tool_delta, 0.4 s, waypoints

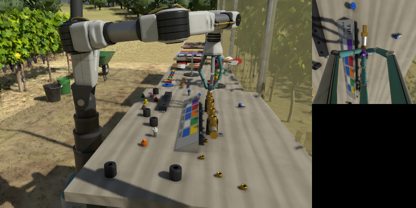R 246 282 1091, 0 100 0, 80 0 -60, 18, tips 0 -16 199, 13 7 200, -14 7 199. Base. Camera 387, 0 31 95, 100 0 0

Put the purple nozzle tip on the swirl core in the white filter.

R500500500500500499508t500495500i504503500m496503500
